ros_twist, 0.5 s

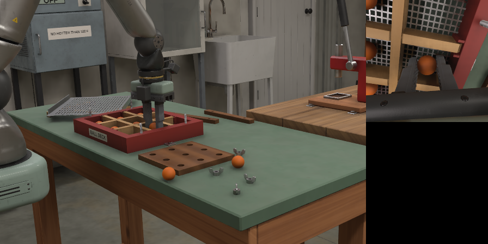R 456 -27 36, 0 0 -100, 27 -96 0, 26. Base. Camera -276 -1129 369, 58 78 -24, 79 -61 -5

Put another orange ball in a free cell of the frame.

twist: {linear: {x: 0.000, y: 0.000, z: -0.025}, angular: {x: 0.00, y: 0.01, z: 0.00}}
gripper: {position: 0.037}
cmd_vel: {linear: {x: 0.000, y: 0.000}, angular: {z: 0.000}}
